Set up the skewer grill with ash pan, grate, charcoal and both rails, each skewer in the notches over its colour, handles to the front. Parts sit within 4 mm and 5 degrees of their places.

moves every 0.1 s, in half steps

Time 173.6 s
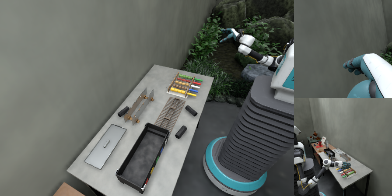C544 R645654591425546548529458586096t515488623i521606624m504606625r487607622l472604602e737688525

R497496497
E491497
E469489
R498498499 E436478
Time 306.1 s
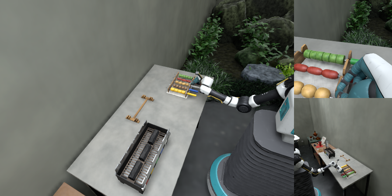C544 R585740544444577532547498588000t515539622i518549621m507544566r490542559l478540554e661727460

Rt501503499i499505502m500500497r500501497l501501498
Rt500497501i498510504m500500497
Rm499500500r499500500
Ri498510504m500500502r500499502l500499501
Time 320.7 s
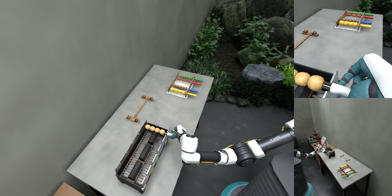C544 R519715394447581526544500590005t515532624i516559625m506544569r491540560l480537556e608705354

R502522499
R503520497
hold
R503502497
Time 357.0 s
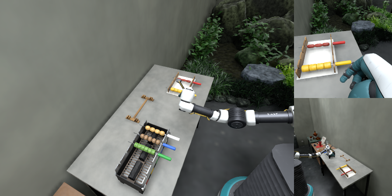C544 R550704474465580549582501558019t515523625i516571626m506544574r490540567l479539560e615690403

B499493481
hold
hold
hold
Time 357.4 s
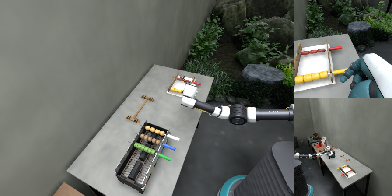C544 R555703480466580550583500555019t515523625i516571626m506544574r490540567l479539560e618690407

hold
hold
hold
hold
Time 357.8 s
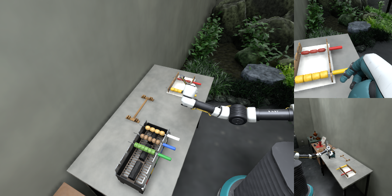C544 R555704480466580550583500555019t515523625i516571626m506544574r490540567l479539560e618690407

hold
R511508512500496500500
R521522530500490500500
R534538552500482500500
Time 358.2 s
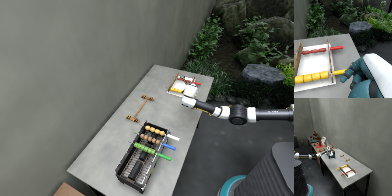C544 R557706483465580549582500557019t515523625i516571626m506544574r490540567l479539560e620693409

R540546563501474501500
R543548569501470501500
R544550567501466501500
R546550569501464501500
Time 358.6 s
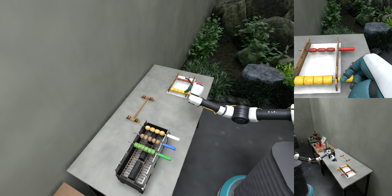C544 R564716496456579542569500572019t515523625i516571626m506544574r490540567l479539560e633705419

R543552569501464501500
R542548567501468501500
R540546563500472500500
R535538553500478500500
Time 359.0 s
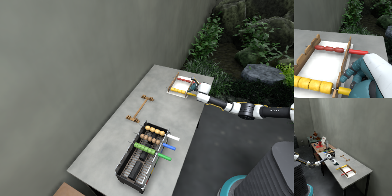C544 R572727510447579531551500586019t515523625i516571626m506544574r490540567l479539560e650711431

R526528540501486501500
R515514522
R507504507500498500500
hold
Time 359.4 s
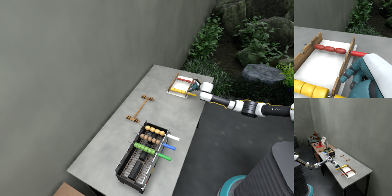C544 R575731515445579528545500589019t515523625i516571626m506544574r490540567l479539560e656711434

hold
R501514499
R501532499
R500546497
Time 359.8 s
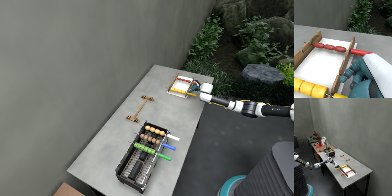C544 R575735515445579528545500589019t515523625i516571626m506544574r490540567l479539560e656711434

R501544499
R503538497
R503526497
R503514497
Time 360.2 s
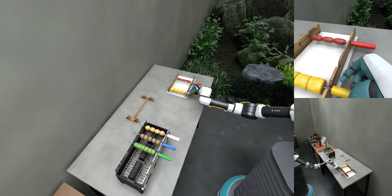C544 R575743516445579528545500589019t515523625i516571626m506544574r490540567l479539560e655713432

hold
hold
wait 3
R501494499
R501492499
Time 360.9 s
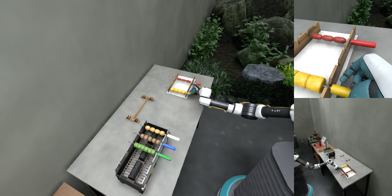C544 R575744516445579528545500589019t515523625i516571626m506544574r490540567l479539560e655713431

hold
hold
hold
R503500497t500505500i500493500
R501504496503502500500
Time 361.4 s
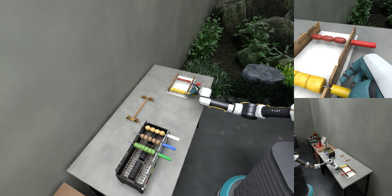C544 R575744516445579528545500589015t515526625i516568626m506544574r490540567l479539560e655713431

Rt500505500i500493499
Rt500505500i500492500
Rt500504500i500494500
Rt499504500i500494500
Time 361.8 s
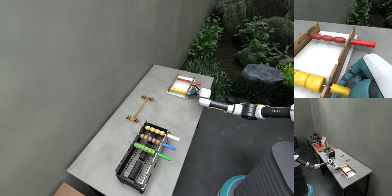C544 R575745515445579529546499589007t516530625i516561626m506544574r490540566l479539560e654713431

Rt499501500i500496499
Rt500508498i501490497m500500499r500500498l500500499
Rt502514495i503484494m500500497r500500497l500500497
Rt502518494i504481493r500500497l501500497
